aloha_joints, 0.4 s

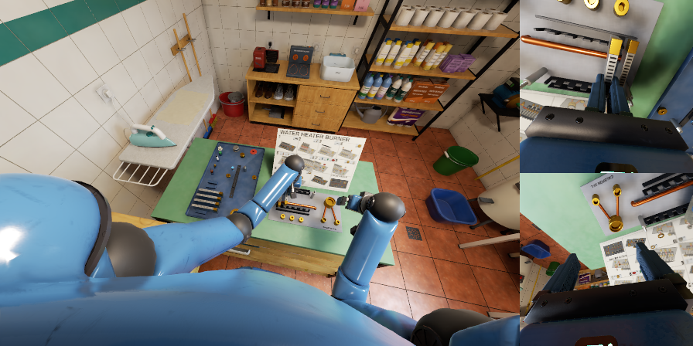R joints 8 -2 139 0 -111 0, 442 -266 1107, 43 -6 -90, 14 99 0, 94. L joints -28 26 76 0 -101 31, 530 -22 959, 0 0 -100, -5 100 0, 11. Torso joints 803. Base. Camera 100 16 1718, 55 13 -82, 23 -97 0
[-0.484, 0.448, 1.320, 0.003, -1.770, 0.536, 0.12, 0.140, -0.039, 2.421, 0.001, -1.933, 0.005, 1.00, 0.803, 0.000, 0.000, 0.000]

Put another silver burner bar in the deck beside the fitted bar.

[-0.485, 0.447, 1.287, 0.003, -1.736, 0.537, 0.00, 0.141, -0.039, 2.421, 0.002, -1.933, 0.005, 1.00, 0.803, 0.000, 0.000, 0.000]
